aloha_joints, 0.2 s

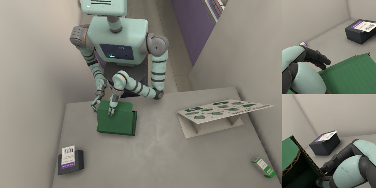R joints -7 14 -37 127 -35 -56 146, 416 -95 903, 76 60 -27, 62 -79 0, 4, tips 13 27 105, 18 44 106, 3 43 105. L joints 39 13 -40 133 59 -139 130, 396 -8 982, 11 -41 -90, -99 -16 -5, 74, tips 13 4 104, 18 -82 105, 3 -82 106. Torso joints 255. Base. Camera 627 245 1713, -42 -10 -90, -15 99 -4
[0.689, 0.225, -0.702, 2.322, 1.028, -2.430, 2.266, 0.91, 0.013, 0.004, 0.104, 0.018, -0.082, 0.105, 0.003, -0.082, 0.106, -0.115, 0.240, -0.637, 2.215, -0.605, -0.981, 2.556, 0.05, 0.013, 0.027, 0.105, 0.018, 0.044, 0.106, 0.003, 0.043, 0.105, 0.255, 0.000, 0.000, 0.000]

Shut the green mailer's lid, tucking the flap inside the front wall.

[0.694, 0.228, -0.696, 2.316, 1.029, -2.422, 2.260, 0.91, 0.013, 0.005, 0.105, 0.018, -0.082, 0.105, 0.004, -0.082, 0.106, -0.114, 0.244, -0.637, 2.216, -0.599, -0.979, 2.554, 0.00, 0.013, 0.035, 0.103, 0.017, 0.039, 0.104, 0.003, 0.043, 0.105, 0.255, 0.000, 0.000, 0.000]
